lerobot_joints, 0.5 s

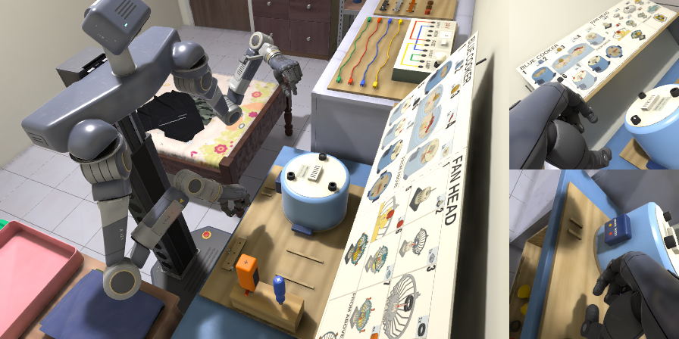R joints 56 41 -111 130 21 -71 2, 327 -24 94, 27 -10 -96, 39 92 1, 5, tips 17 33 106, 18 62 108, 6 43 74, -10 40 66, -21 39 59. L joints 89 37 -25 110 101 -98 -39, 364 360 313, 50 -36 -79, -64 46 -62, 22, tips 15 -21 124, 15 -73 126, 7 -44 74, -10 -40 66, -21 -40 59. Torso joints 592. Base. Camera 758 -603 1003, -37 60 -71, 90 42 -10
{"right_j1.pos": 56.3, "right_j2.pos": 40.8, "right_j3.pos": -110.7, "right_j4.pos": 129.6, "right_j5.pos": 21.0, "right_j6.pos": -71.5, "right_j7.pos": 2.1, "right_grip.pos": 5, "right_thumb_x.pos": 17.3, "right_thumb_y.pos": 32.7, "right_thumb_z.pos": 106.2, "right_index_x.pos": 18.0, "right_index_y.pos": 61.6, "right_index_z.pos": 107.9, "right_middle_x.pos": 6.1, "right_middle_y.pos": 43.4, "right_middle_z.pos": 73.9, "right_ring_x.pos": -9.7, "right_ring_y.pos": 40.0, "right_ring_z.pos": 65.8, "right_little_x.pos": -21.4, "right_little_y.pos": 38.8, "right_little_z.pos": 59.1, "left_j1.pos": 88.7, "left_j2.pos": 36.6, "left_j3.pos": -25.4, "left_j4.pos": 110.2, "left_j5.pos": 100.6, "left_j6.pos": -98.2, "left_j7.pos": -38.9, "left_grip.pos": 23, "left_thumb_x.pos": 15.4, "left_thumb_y.pos": -20.9, "left_thumb_z.pos": 124.4, "left_index_x.pos": 15.1, "left_index_y.pos": -72.8, "left_index_z.pos": 125.6, "left_middle_x.pos": 6.6, "left_middle_y.pos": -43.8, "left_middle_z.pos": 74.4, "left_ring_x.pos": -10.0, "left_ring_y.pos": -40.4, "left_ring_z.pos": 65.9, "left_little_x.pos": -21.3, "left_little_y.pos": -39.6, "left_little_z.pos": 59.1, "t1.pos": 591.8, "forward.pos": 0.0, "left.pos": 0.0, "turn_left.pos": 0.0}

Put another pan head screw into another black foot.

{"right_j1.pos": 84.2, "right_j2.pos": 57.3, "right_j3.pos": -122.8, "right_j4.pos": 127.7, "right_j5.pos": 39.0, "right_j6.pos": -49.9, "right_j7.pos": -7.6, "right_grip.pos": 5, "right_thumb_x.pos": 17.0, "right_thumb_y.pos": 32.6, "right_thumb_z.pos": 106.2, "right_index_x.pos": 17.9, "right_index_y.pos": 61.4, "right_index_z.pos": 107.8, "right_middle_x.pos": 5.7, "right_middle_y.pos": 43.6, "right_middle_z.pos": 74.0, "right_ring_x.pos": -9.8, "right_ring_y.pos": 39.9, "right_ring_z.pos": 65.8, "right_little_x.pos": -21.2, "right_little_y.pos": 38.8, "right_little_z.pos": 59.2, "left_j1.pos": 88.6, "left_j2.pos": 36.8, "left_j3.pos": -25.3, "left_j4.pos": 110.2, "left_j5.pos": 100.6, "left_j6.pos": -98.1, "left_j7.pos": -38.8, "left_grip.pos": 24, "left_thumb_x.pos": 15.9, "left_thumb_y.pos": -20.9, "left_thumb_z.pos": 124.4, "left_index_x.pos": 14.9, "left_index_y.pos": -72.7, "left_index_z.pos": 125.6, "left_middle_x.pos": 6.5, "left_middle_y.pos": -43.9, "left_middle_z.pos": 74.6, "left_ring_x.pos": -10.1, "left_ring_y.pos": -40.3, "left_ring_z.pos": 65.4, "left_little_x.pos": -21.0, "left_little_y.pos": -39.6, "left_little_z.pos": 59.1, "t1.pos": 591.0, "forward.pos": -0.2, "left.pos": -0.1, "turn_left.pos": 0.0}
